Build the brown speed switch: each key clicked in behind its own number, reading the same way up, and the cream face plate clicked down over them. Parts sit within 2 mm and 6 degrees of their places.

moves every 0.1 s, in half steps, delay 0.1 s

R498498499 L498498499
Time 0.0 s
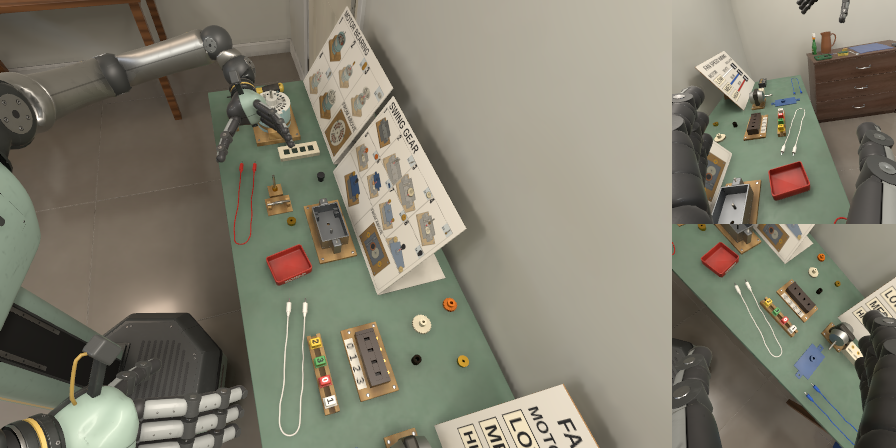C557 R462625271552574543584465459126t500425645i523574647m500574647r477574647e397596177 L465645395526507404406523476126t500576645i523426647m500426647r477426647e370648452

Li500498499r500498499
Li500490495r500490495
Li500486493r500486493
Li500480489r500480489
Li500485491r500485491
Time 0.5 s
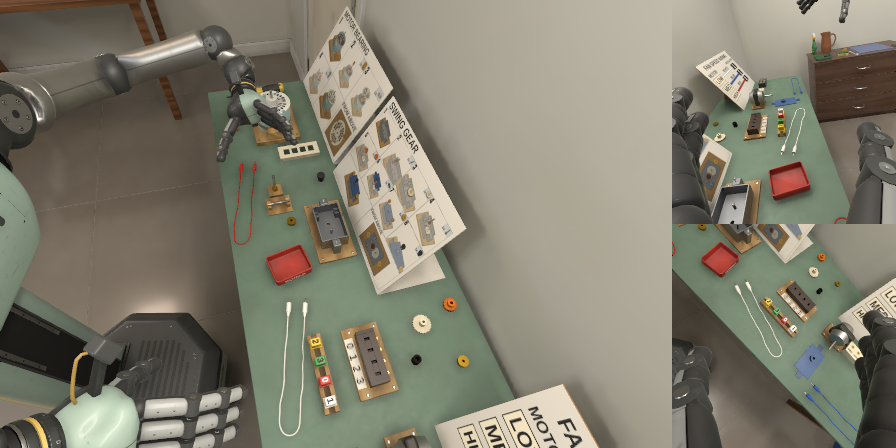C557 R462625271552574543584465459126t500425645i523574647m500574647r477574647e397596177 L465645395526506404406523476126t500576645i523413640m500426647r477413640e370648452

Li500487491r500487491
Li500491492r500491492
hold
Li500496497r500496497
B504498500
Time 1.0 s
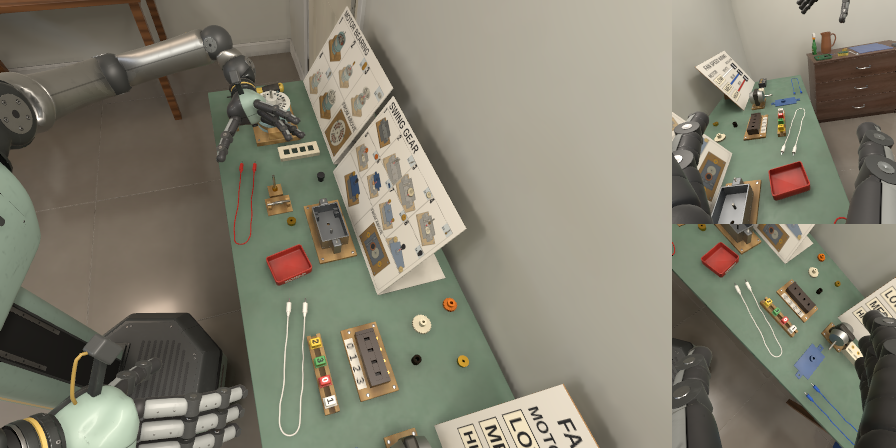C557 R462625271552574543584465459126t500425645i523574647m500574647r477574647e397596177 L465645395526507404406523476126t500576645i523398629m500426647r477398629e370648452

B514492500
B527485500
B538479500
R509506490 B546475500
L504500495 B550472500
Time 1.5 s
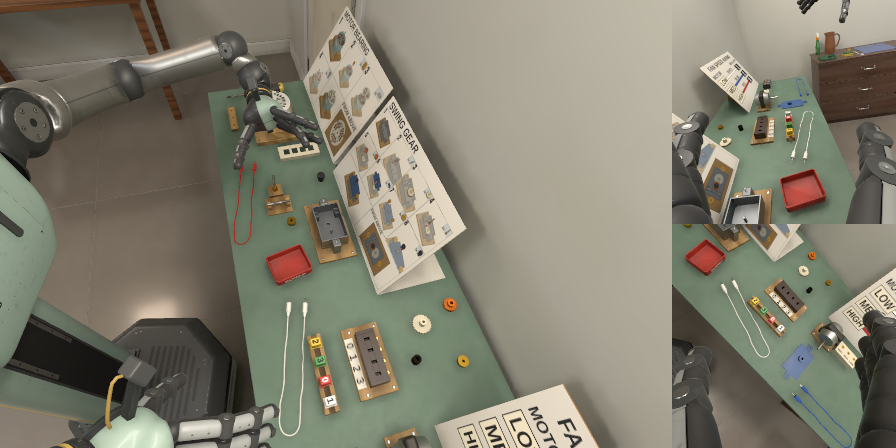C557 R477625263552574543584465459126t500425645i523574647m500574647r477574647e412596169 L481645387526507404406523476126t500576645i523397629m500426647r477397629e386648444

B550472500
B546475500
B538480500
B527485500
B513492500
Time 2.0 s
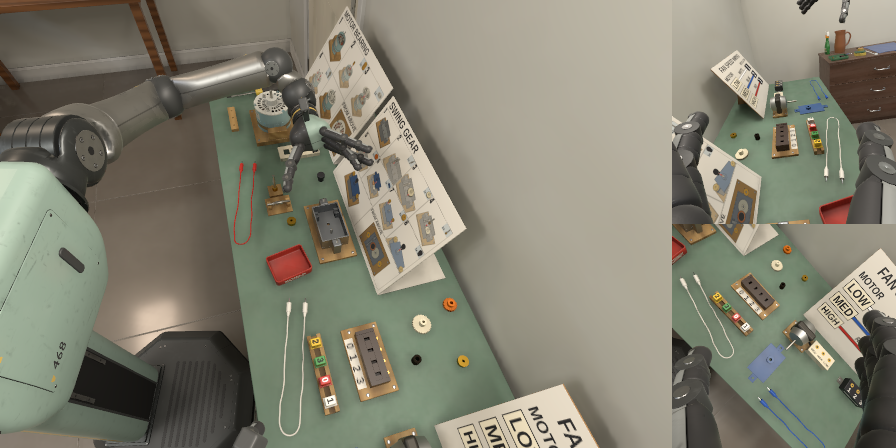C557 R501625251552574544584465459126t500425645i523574647m500574647r477574647e435596157 L505645375526507404406523476126t500576645i523397629m500426647r477397629e408648433

hold
hold
hold
hold
hold
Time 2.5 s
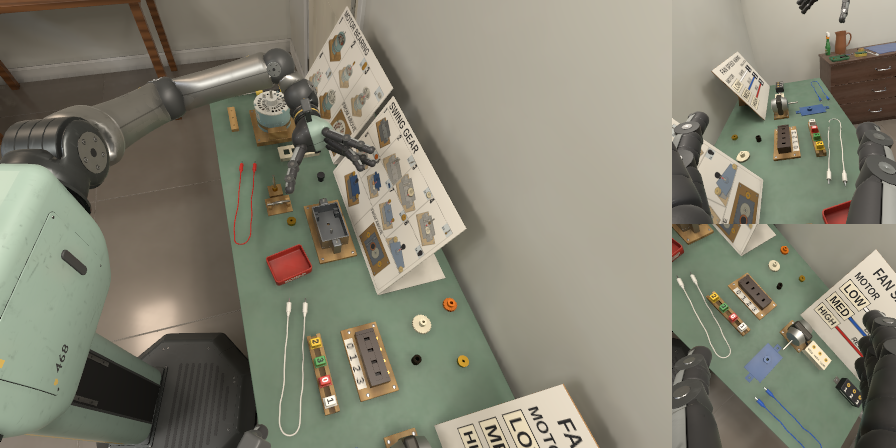C557 R500624251552574543584465459126t500425645i523574647m500574647r477574647e436596157 L504645375526506404406523476126t500576645i523397629m500426647r477397629e408648433

hold
hold
hold
hold
L498498499508502473500t500499500m500501500
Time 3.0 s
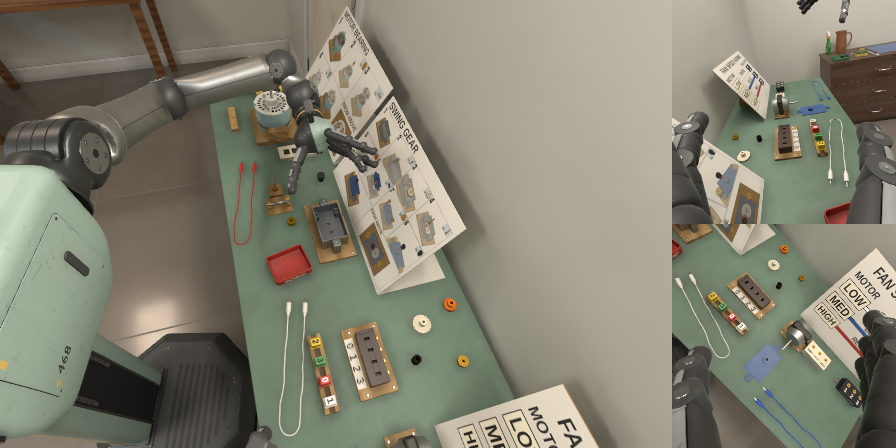C557 R500624251552574543584465459126t500425645i523574647m500574647r477574647e436596157 L504645375526507404406523476126t500576645i523397629m500426647r477397629e409648432

L499498498516504444500t500496500m500504500
L499498498521506421500t500493500m500508500
L497500497526508405500t500490500m500510500
L496498499527508400500t500489500m500510500
L496498499527506400500t500491500m500510500
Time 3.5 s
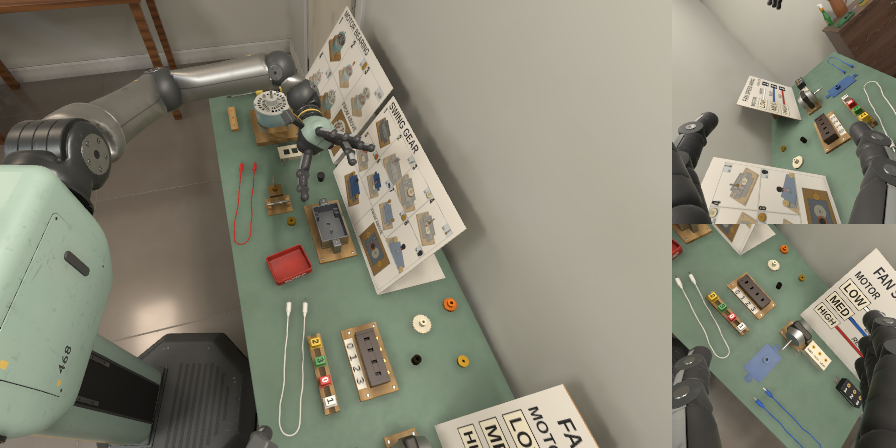C557 R501625251552574543584465459126t500425645i523574647m500574647r477574647e436596157 L504645375526507404447584492110t500565645i523397629m500437647r477397629e406641435

L498498499528506398500t500492500m500511500
L497498497527508400500t500494500m500511500
L497498497526508405500t500494499m500511500
L497500497522506419500t500494499m500511500
L498510487519506449500t500493499m500511500
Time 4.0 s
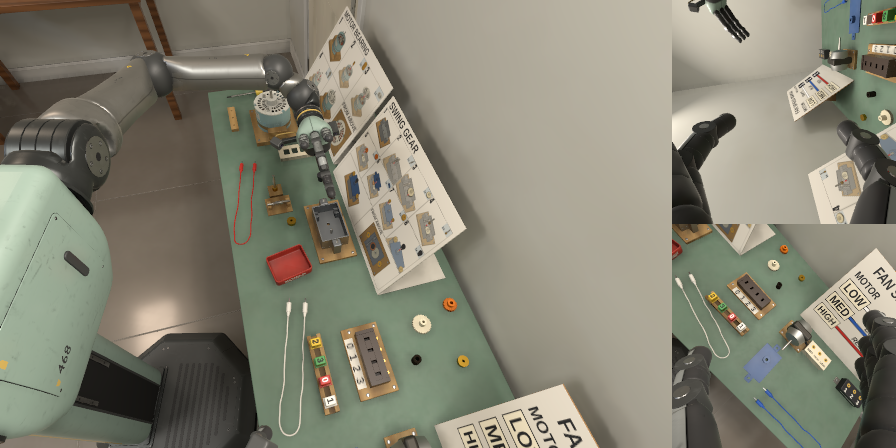C557 R501625251552574543584465459126t500425645i523574647m500574647r477574647e436596157 L504645375526506404532594515085t500556645i523397629m500453647r477397629e403634438

L496520472516508475500t500492500m500512500
L496530455520510483500t500491500m500512500
L495540444524512482500t500491500m500512500
L495544438528514481500t500491500m500512500
L494544436529514479500t500491500m500505500
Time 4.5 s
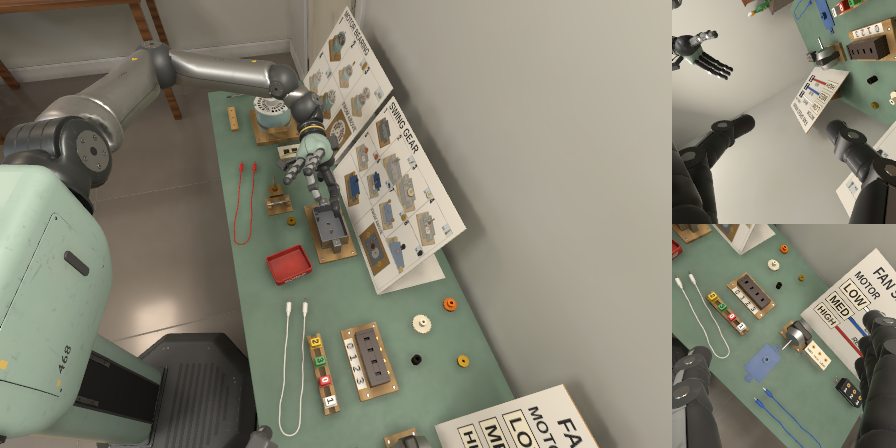C557 R501625251552574543584465459126t500425645i523574647m500574647r477574647e436596157 L504654362518521404553580528057t500545645i523397629m500470647r477397629e409630438

L494544436529516479500t500491500m500506500
L493546438529516479500t500490500m500504500
L495544438527514479500t500489500
L496546436527514479500t500488500
L494544434529514479500t500496499m500508498
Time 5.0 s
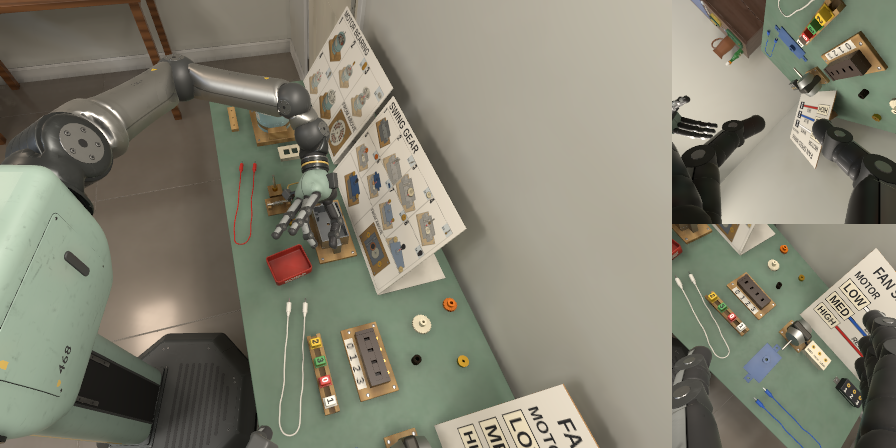C557 R501625251552574543584465459126t500425645i523574647m500574647r477574647e436596157 L503668345511542410572559537038t500531645i523397629m500476647r477397629e420636434

L494544434529514479500t500485495i500503502m500525490r500503503
L494546434529516479500t500498500i500501500m500499500r500501500
L495544438529514479500t500498501i500499499r500500499
L496544436527514479500r500498498
L494546436527514479500
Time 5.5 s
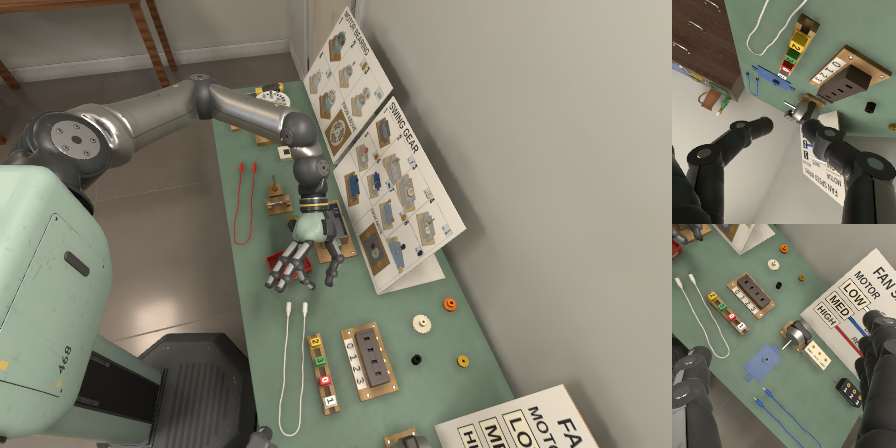C557 R501625251552574543584465459126t500425645i523574647m500574647r477574647e436596157 L502681328510562422586533538029t500526645i523397629m500479646r477398629e434643427

L495546438529514479500
L497544441528514481500
L500546444526514483500
L501550448522512483500
L503548455517510486500
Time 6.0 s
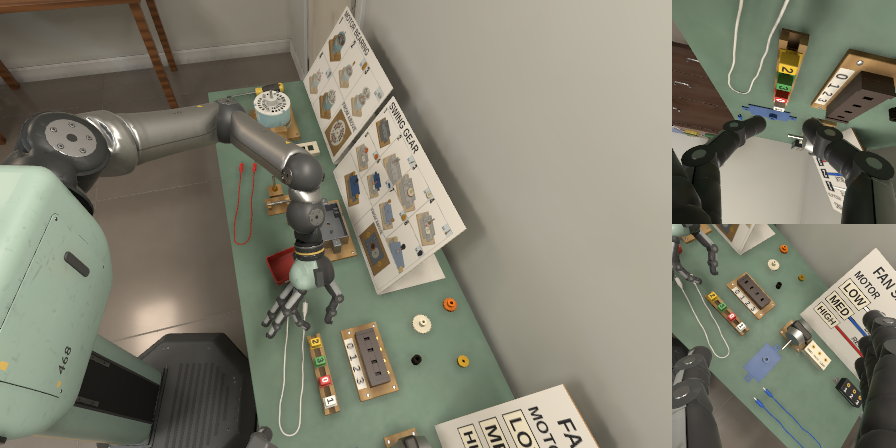C557 R501625251552574543584465459126t500425645i523574647m500574647r477574647e436596157 L502694312513577438595509530031t500526645i523397629m500477647r477397629e447650415

L503540468514506489500
L503522484508504494500
hold
hold
hold
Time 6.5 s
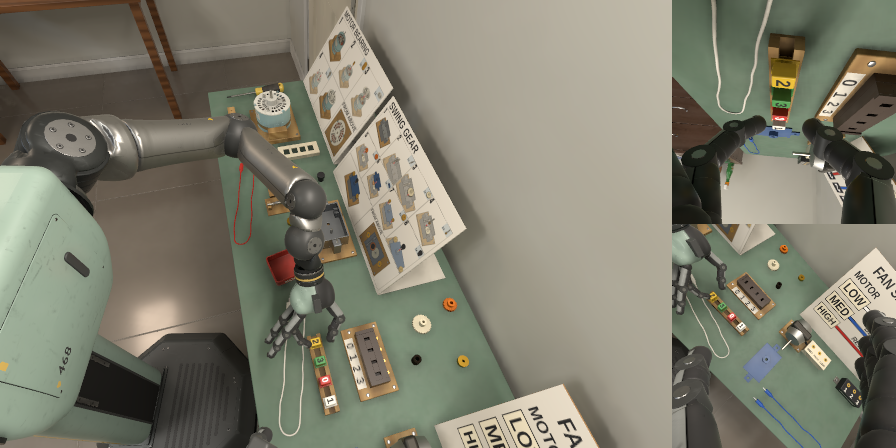C557 R501625251552574543584465459126t500425645i523574647m500574647r477574647e436596157 L502700308514580442596502527031t500526645i523397629m500477647r477397629e451652410

hold
hold
hold
L498496501
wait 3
L500510487501500498500
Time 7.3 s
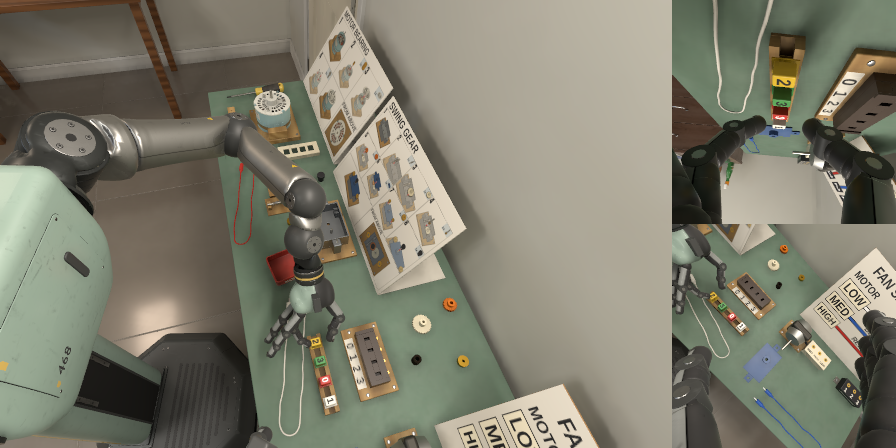C557 R501625251552574543584465459126t500425645i523574647m500574647r477574647e436596157 L502699308514580442596502527031t500526645i523397629m500477647r477397629e451652410

L503524474501500496500
L504532464501500496500
L506534464501500496500
L502532478
L500524492
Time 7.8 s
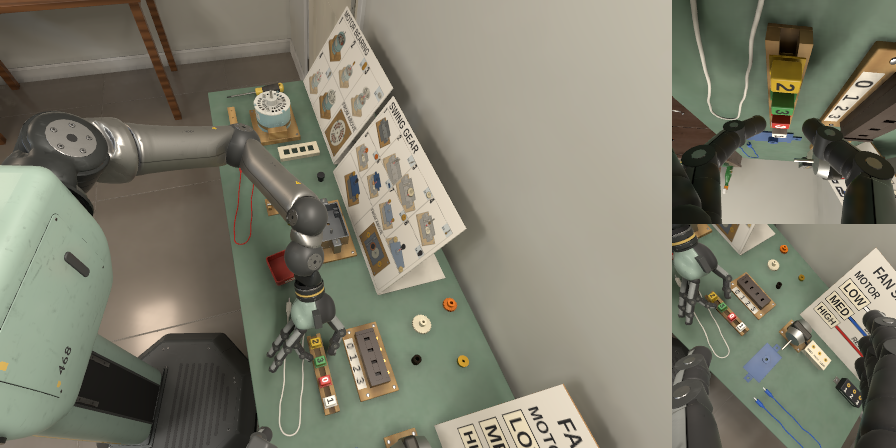C557 R501625251552574543584465459126t500425645i523574647m500574647r477574647e436596157 L504707300516580443596500527031t500526645i523397629m500477647r477397629e453657404

L498518499
L498510501t500498500m500502500
L498504501t500494500m500505500
L498502501t500491500m500508500
Lt500494500m500505500
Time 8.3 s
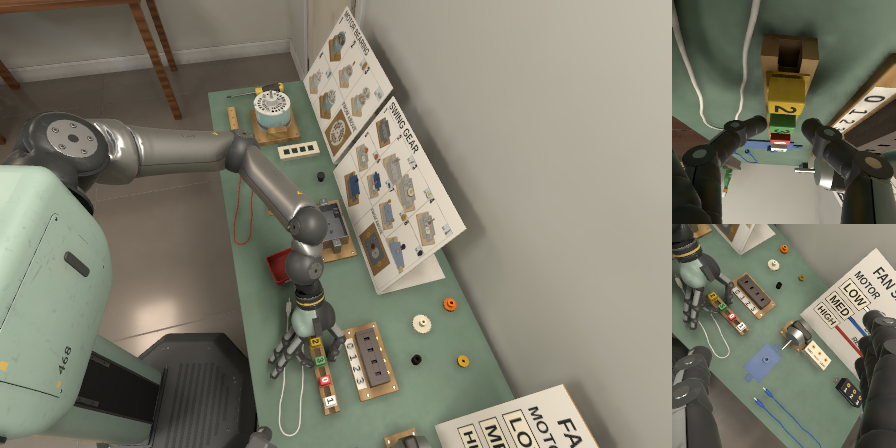C557 R501625251552574543584465459126t500425645i523574647m500574647r477574647e436596157 L504710300517580443596499527026t500523645i523397629m500479647r477397629e452659404

Lt500494500m500505500
Lt500495498i500501501m500507497r500501501
Lt500486494i500505504m500522490r500505504
Lt500478489i500506505m500534481r500506505
L500488500t500475487i500506505m500537479r500506505
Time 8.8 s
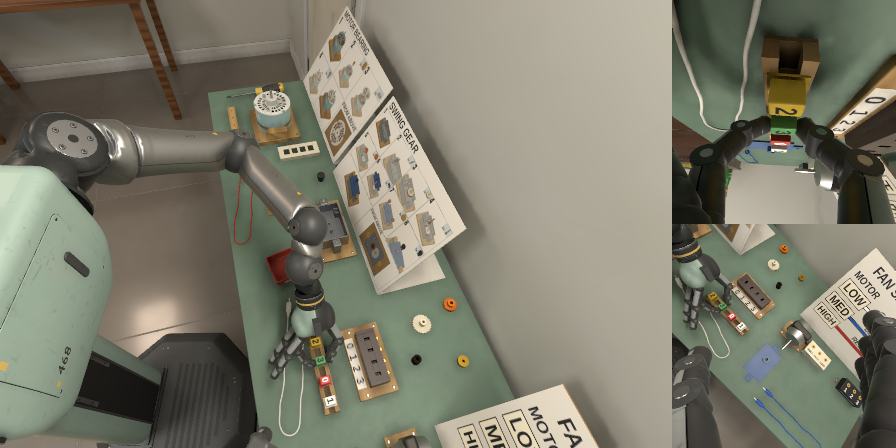C557 R501625251552574543584465459126t500425645i523574647m500574647r477574647e436596157 L504711300517580443596499527016t500517645i523399631m500483646r477400631e452659404

L500476500i500506505r500506505
L500458500i500506505r500506505
L509446498i500507505r500507505
L535454494i500507504m500537479r500507504
L566472488t500477489i500506504r500507504
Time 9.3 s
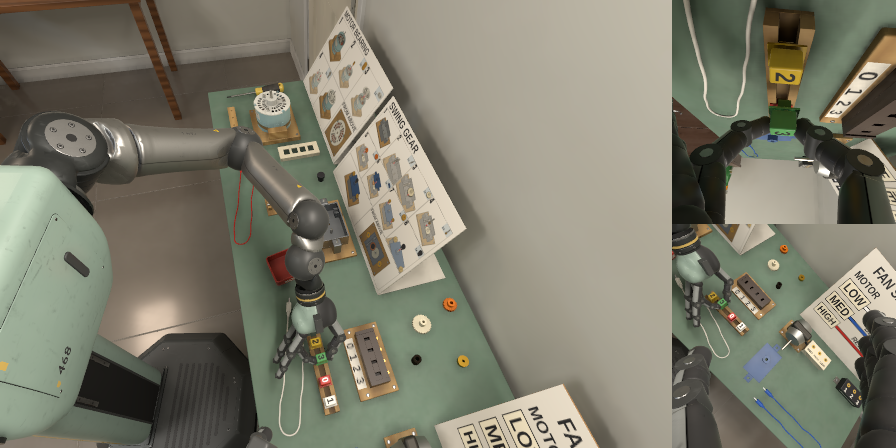C557 R501625251552574543584465459126t500425645i523574647m500574647r477574647e436596157 L506702299517580443596499527015t500516644i523409638m500483646r477409638e457654402

L586486484i500507504r500507504
L589496482i500507504r500507504
L582500484i500505503r500507504
L572500488501498498500i500504502
L557504492
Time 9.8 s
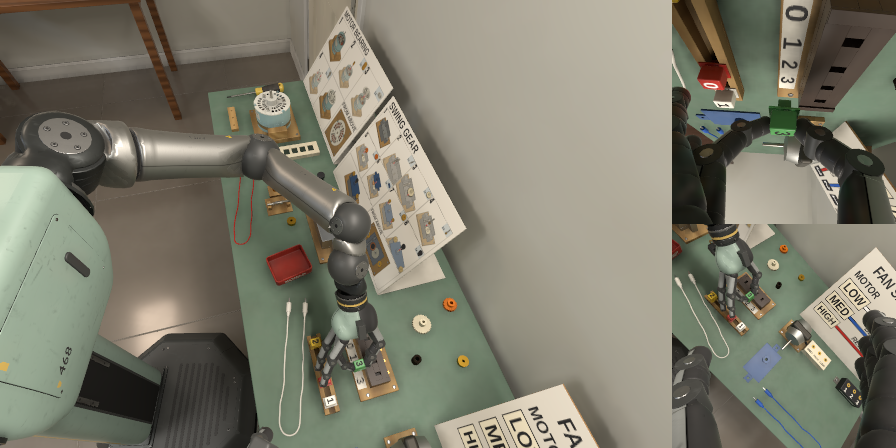C557 R501625251552574543584465459126t500425645i523574647m500574647r477574647e436596157 L528700295516581443596500527015t500516644i523417643m500483646r477419644e468650390

L539506495
L520504497
Li500502500r500501500
hold
hold
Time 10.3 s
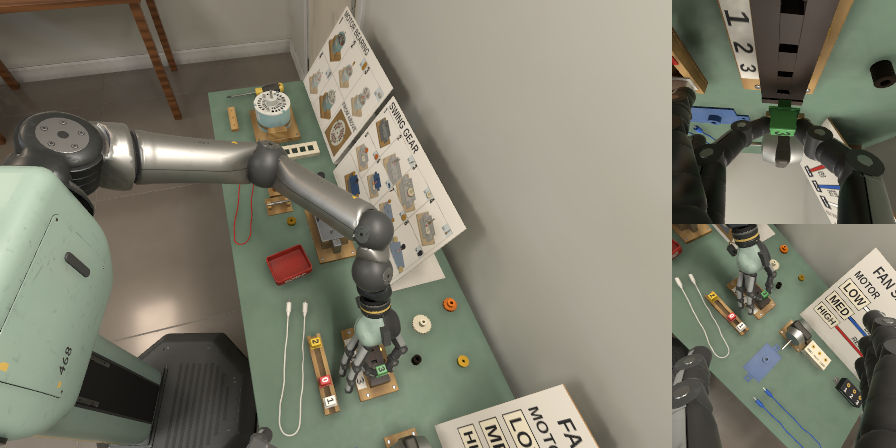C557 R501625251552574543584465459126t500425645i523574647m500574647r477574647e436596157 L536701293517581443596499527015t500516644i523421645m500483646r477421645e471648386

hold
L498504501498500501500
L498512501497502503500
L498512501
L498510501
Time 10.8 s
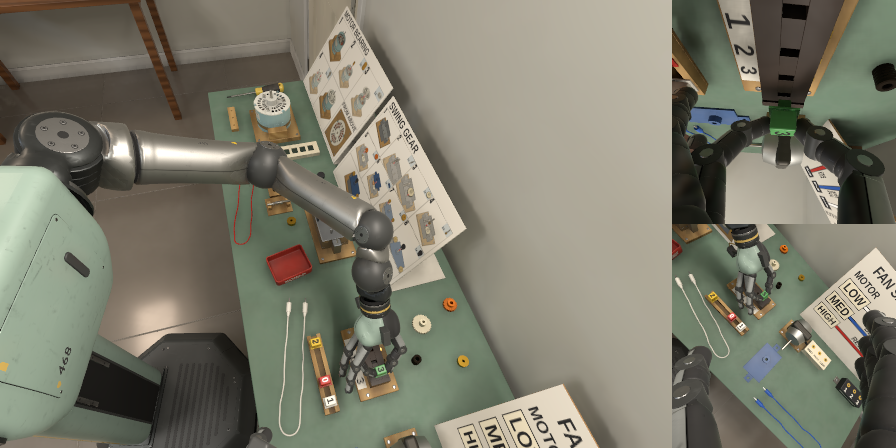C557 R501625251552574543584465459126t500425645i523574647m500574647r477574647e436596157 L536703293515580442596501527015t500516644i523422644m500483646r477422645e470649386

L498508501
L498508501
hold
hold
hold
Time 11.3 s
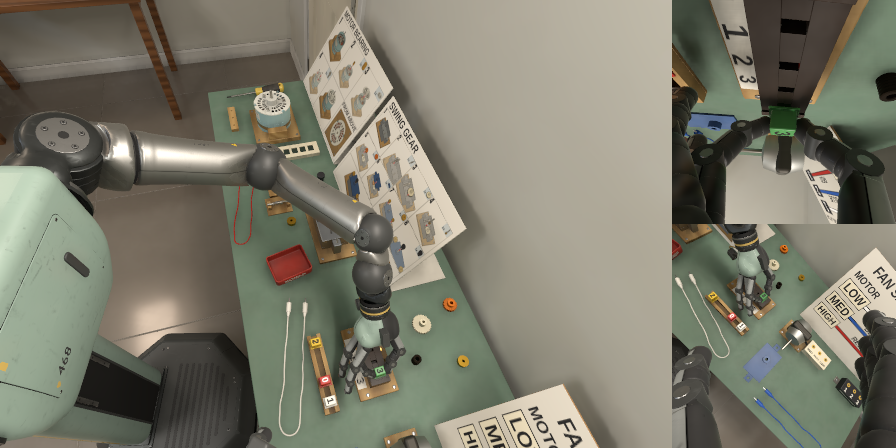C557 R501625251552574543584465459126t500425645i523574647m500574647r477574647e436596157 L535705293515580442596501527015t500516644i523422644m500483646r477422645e470650385

L498506501
L498512501
L498516501
L499514502
L497514503
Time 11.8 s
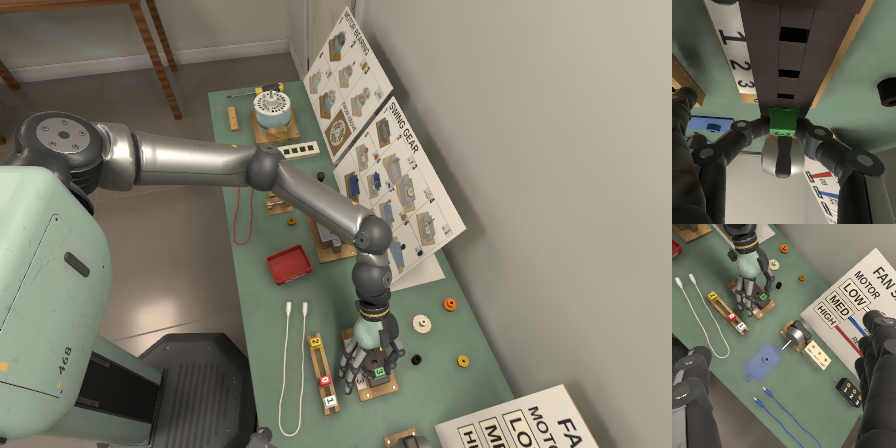C557 R501625251552574543584465459126t500425645i523574647m500574647r477574647e436596157 L536706293515580442596501527015t500516644i523422644m500483646r477422645e470651385

L497510503
L499500504
L497492503
L498490501
hold
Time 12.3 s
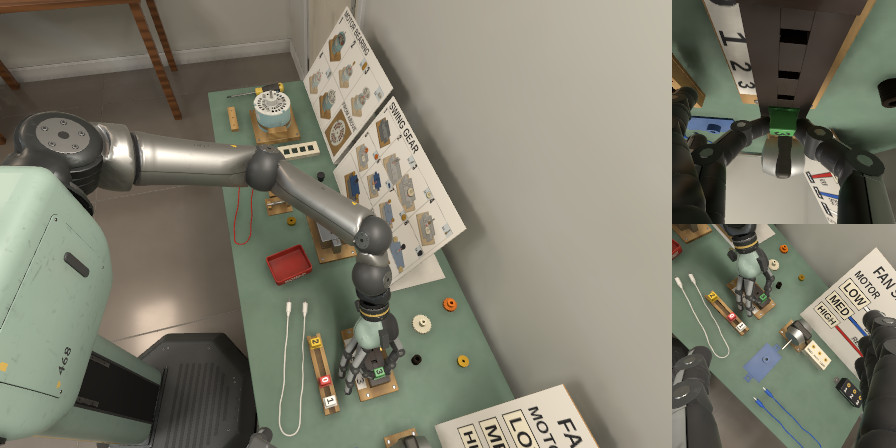C557 R501625250552574543584465459126t500425645i523574647m500574647r477574647e436596157 L535706293515580442596501527015t500516644i523422644m500483646r477421645e470651385

hold
L499494502t500488495m500520491
Lt500499500m500501500
Lt500501500m500499500
hold
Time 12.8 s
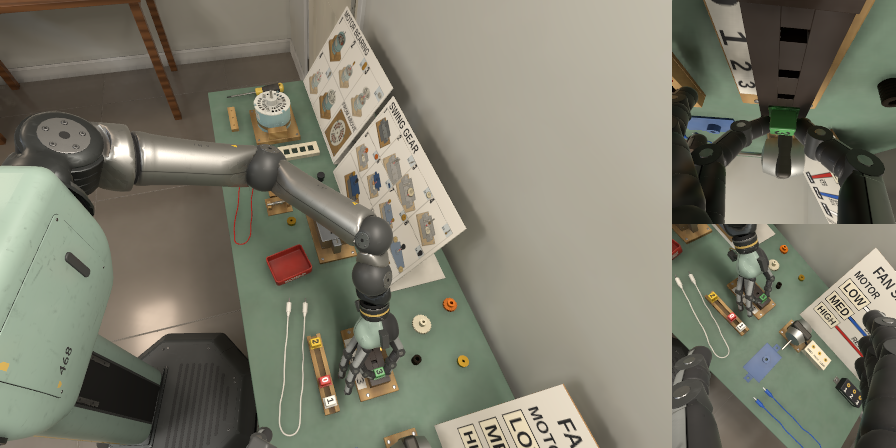C557 R501625251552574543584465459126t500425645i523574647m500574647r477574647e436596157 L536706293515580442596501527018t500517645i523422644m500482647r477421645e470650385

L498498501t500501499m500501499
Lt500502499i500498499m500501499r500498499
Lt500506500i500497499m500497500r500497499
Lt500507501i500487493m500496500r500488493
L497500503t500505501i500484491m500496500r500484491
L494500505i500484490m500498500r500485490
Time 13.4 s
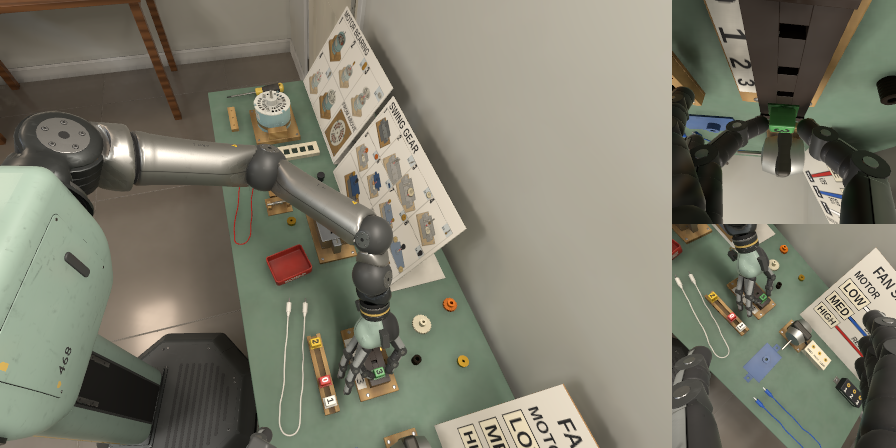C557 R501625251552574543584465459126t500425645i523574647m500574647r477574647e436596157 L536706293515580442596501527027t500523644i523414641m500478646r477415641e470650385

L495500503i500488491r500488491
Lt500501500i500492494
Li500495496r500492493
hold
L498488501i500499499
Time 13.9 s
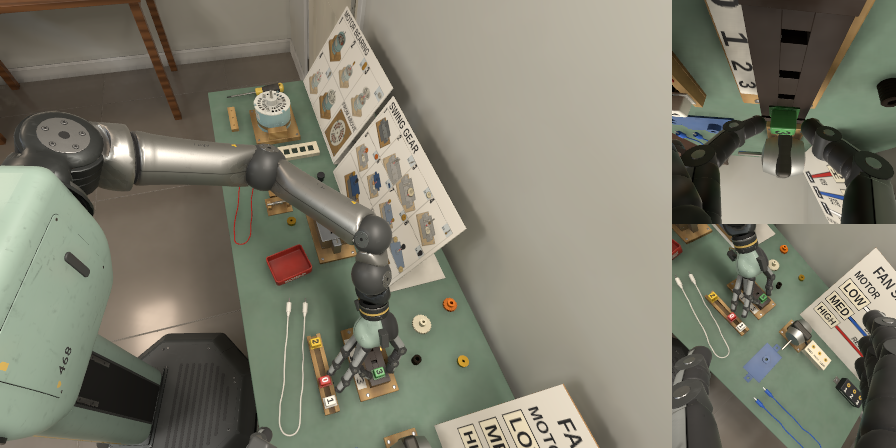C557 R501625251552574543584465459126t500425645i523574647m500574647r477574647e436596157 L535706293515580442596501527030t500525645i523398630m500476646r477402633e470651386

L498472501r500496496
L488464507r500497497
L466470517502500501500i500498498
L444480527
L425490534501500498500
